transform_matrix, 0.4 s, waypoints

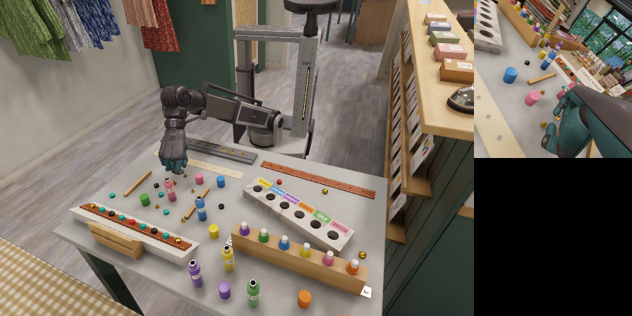R 679 -99 25, -1 1 -100, 97 25 0, 2, tips 17 32 104, 18 63 105, 6 36 86, -8 31 78, -18 32 70. Base. Camera 1221 309 581, -73 -29 -62, -34 94 -5
matrix: -0.252 0.968 -0.006 0.679 0.968 0.252 0.006 -0.099 0.008 -0.004 -1.000 0.025; gripper: 0.002; thumb: 0.017 0.032 0.104; index: 0.018 0.063 0.105; middle: 0.006 0.036 0.086; ring: -0.008 0.031 0.078; little: -0.018 0.032 0.070
base: 0.000 0.000 0.000

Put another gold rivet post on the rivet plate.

matrix: -0.252 0.968 -0.006 0.678 0.968 0.252 0.006 -0.098 0.008 -0.004 -1.000 -0.005; index: 0.018 0.063 0.104; middle: 0.006 0.036 0.087; ring: -0.009 0.031 0.077
